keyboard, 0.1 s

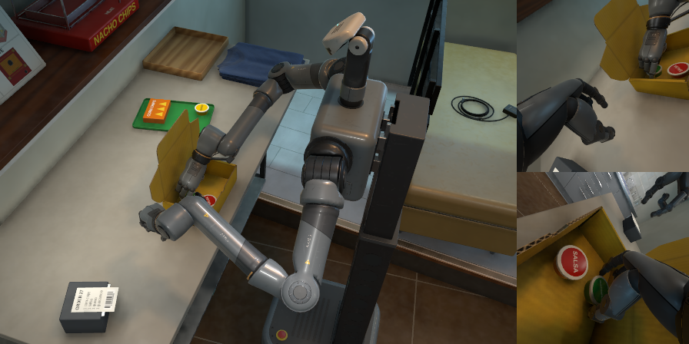R -211 1296 1204, -32 94 12, -35 0 -94, 44, tips 17 5 123, 27 87 125, 6 43 74, -13 40 66. L -260 1167 945, -12 98 14, 61 18 -77, 24, tips 17 -18 124, 26 -74 125, 6 -44 75, -13 -41 67. Base. Camera 2205, 2 70 71, 100 -2 0

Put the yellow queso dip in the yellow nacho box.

R> r4 index 0 1 0 L> x1
